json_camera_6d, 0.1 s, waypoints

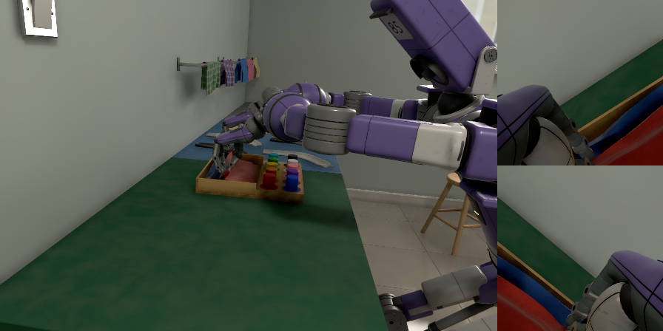R -66 -62 1248, -24 93 29, -97 -23 -7, 0, tips 16 34 123, 21 44 124, 5 42 123, -13 47 122. L -74 6 1053, -25 92 29, 97 25 2, 0, tips 17 -32 124, 21 -45 124, 4 -42 123, -13 -47 122. Base. Camera 385, 6 -95 -29
{"right": {"position": [-0.066, -0.062, 1.248], "rotation": [-0.001, 0.301, -0.954, -0.970, -0.230, -0.072], "gripper": 0.000, "thumb": [0.016, 0.034, 0.123], "index": [0.021, 0.044, 0.124], "middle": [0.005, 0.042, 0.123], "ring": [-0.013, 0.047, 0.122]}, "left": {"position": [-0.074, 0.006, 1.053], "rotation": [0.058, -0.285, 0.957, 0.967, 0.253, 0.017], "gripper": 0.000, "thumb": [0.017, -0.032, 0.124], "index": [0.021, -0.045, 0.124], "middle": [0.004, -0.042, 0.123], "ring": [-0.013, -0.047, 0.122]}, "base": [0.000, 0.000, 0.000]}

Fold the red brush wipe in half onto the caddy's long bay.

{"right": {"position": [-0.069, -0.056, 1.250], "rotation": [-0.001, 0.301, -0.954, -0.970, -0.230, -0.072], "gripper": 0.000, "thumb": [0.021, 0.071, 0.104], "index": [0.018, 0.024, 0.112], "middle": [0.005, 0.034, 0.118], "ring": [-0.013, 0.048, 0.122]}, "left": {"position": [-0.077, 0.011, 1.054], "rotation": [0.058, -0.285, 0.957, 0.967, 0.252, 0.017], "gripper": 0.000, "thumb": [0.020, -0.070, 0.104], "index": [0.018, -0.023, 0.111], "middle": [0.006, -0.035, 0.118], "ring": [-0.013, -0.047, 0.122]}, "base": [0.000, -0.001, 0.000]}
